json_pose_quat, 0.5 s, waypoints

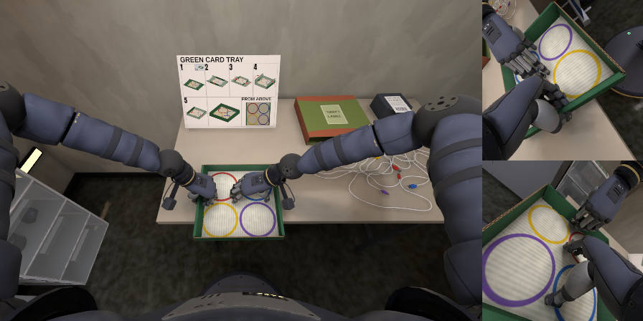R 417 -33 815, 2 2 -100, 0 100 2, 96, tips 16 -9 123, 21 106 124, 4 107 125, -12 107 121, -28 104 103. L 404 137 829, 1 26 -97, -1 97 26, 11, tips 17 -32 123, 22 -58 123, 4 -60 122, -12 -57 120, -28 -62 109. Base. Head 0 54. Camera 119 0 1466, 59 0 -81, 0 -100 0
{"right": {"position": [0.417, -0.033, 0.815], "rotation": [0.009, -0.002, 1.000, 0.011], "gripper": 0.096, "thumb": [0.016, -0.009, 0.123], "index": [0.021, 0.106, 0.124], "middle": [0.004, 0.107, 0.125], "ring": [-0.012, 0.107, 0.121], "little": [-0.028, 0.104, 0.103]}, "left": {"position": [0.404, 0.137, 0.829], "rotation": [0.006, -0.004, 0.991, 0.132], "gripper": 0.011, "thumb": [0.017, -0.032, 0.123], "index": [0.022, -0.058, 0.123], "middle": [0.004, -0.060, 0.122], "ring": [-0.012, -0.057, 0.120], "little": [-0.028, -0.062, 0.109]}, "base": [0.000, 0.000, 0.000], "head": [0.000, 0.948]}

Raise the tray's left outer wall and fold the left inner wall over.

{"right": {"position": [0.415, -0.036, 0.804], "rotation": [0.001, -0.005, 1.000, -0.004], "thumb": [0.017, -0.008, 0.123], "middle": [0.004, 0.104, 0.127], "little": [-0.028, 0.105, 0.102]}, "left": {"position": [0.403, 0.140, 0.821], "rotation": [0.001, -0.004, 0.990, 0.139], "gripper": 0.000, "thumb": [0.023, -0.079, 0.093], "index": [0.020, -0.036, 0.112], "middle": [0.004, -0.050, 0.118], "ring": [-0.012, -0.054, 0.119]}}
